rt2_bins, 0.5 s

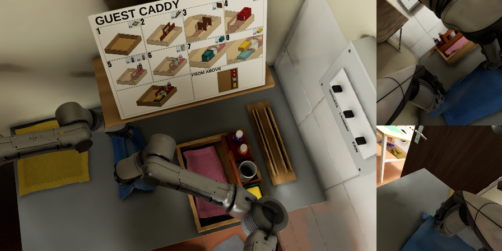R 523 78 945, -1 3 -100, -35 94 3, 0, tips 18 46 132, 25 62 136, 7 61 135, -11 56 131. L 675 136 944, 3 -1 -100, -36 93 -2, 0, tips 18 -47 131, 26 -64 136, 6 -63 135, -11 -58 132. Base. Camera 323 -122 2083, 34 3 -94, 11 -99 1

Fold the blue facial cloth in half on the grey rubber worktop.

0 90 117 156 128 128 128 255 128 128 128 128 128 128 128 128 128 128 128 128 90 117 156 126 131 128 255 128 128 128 128 128 128 128 128 128 128 128 128 128 128 128
